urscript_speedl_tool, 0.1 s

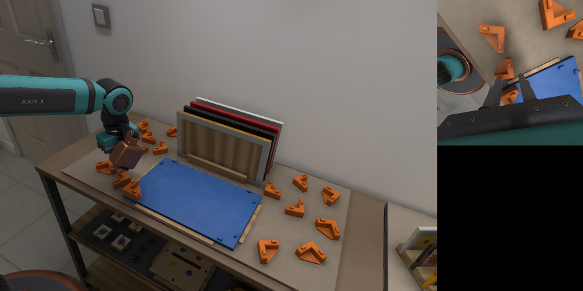R -256 559 669, 0 100 0, 68 0 73, 35. Camera 645, 4 57 82, 100 -8 0

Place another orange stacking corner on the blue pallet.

speedl(in_tool([0.007, 0.003, 0.023, 0.00, 0.00, 0.00]), a=5)
rq_move(174)
